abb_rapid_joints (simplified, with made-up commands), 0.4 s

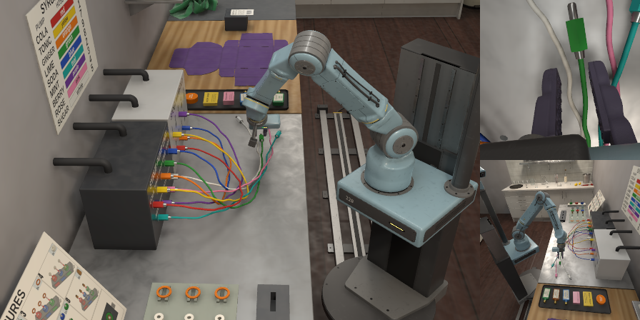R joints 27 39 -42 120 -1 23 60, 230 -433 53, -27 -33 -91, -77 64 0, 22. Torso joints 516. Base. Camera 1356 788 1128, -53 -62 -58, -74 67 -3
MoveAbsJ [27.3,38.7,-42.2,120.2,-1.4,22.7,59.8], v10, fine, tool0;
g_MoveTo 22.4;
Set_torso [515.9];
Set_base [0.0,0.0,0.0];

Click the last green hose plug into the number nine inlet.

MoveAbsJ [34.4,40.9,-38.4,119.6,0.0,18.5,57.2], v100, fine, tool0;
Set_base [-0.1,-0.1,0.0];
